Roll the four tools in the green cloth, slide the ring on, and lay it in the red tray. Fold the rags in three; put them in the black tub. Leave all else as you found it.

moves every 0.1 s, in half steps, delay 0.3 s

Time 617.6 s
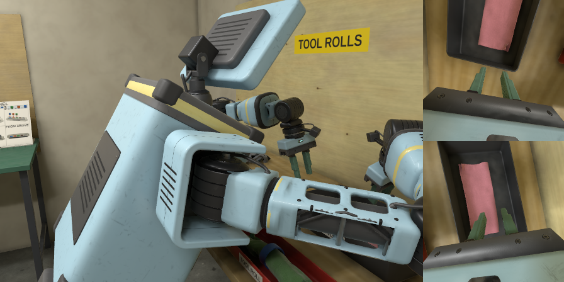C514 R605597457505588548589474538034e579569360 L571599511523597491410518461034e503557570

B500516499
B500518499
B500520500
B500522500
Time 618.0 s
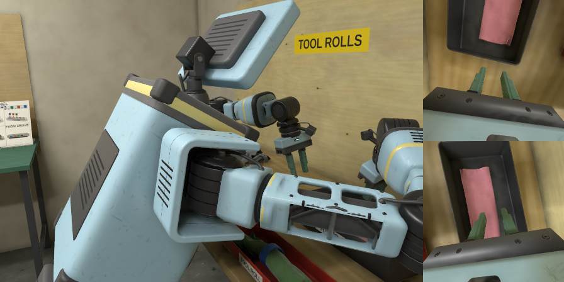C514 R603597462505588548589474538034e576569365 L568599516523597491410518461034e501557575

B500523500
B500525500
B500527500
B500529499
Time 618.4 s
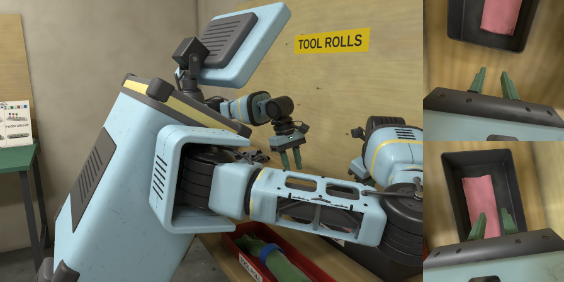C514 R599597470505588548589474538034e573569374 L565599524523597491410518461034e497557584

B500531499
B500532499
B500533500
B500535500
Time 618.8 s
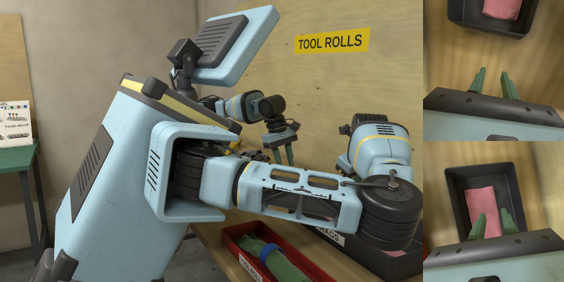C514 R594597481505588548589474538034e567569385 L560599535523597491409518461034e493557595

B500535500
B500536499
B500538499
B500539499
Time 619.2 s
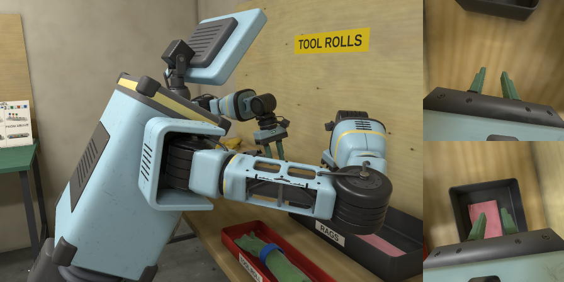C514 R588597494505588548589474538034e561569398 L554599548523597491409518462034e487557609

B500539500
B500539500
B500540499
B500541499
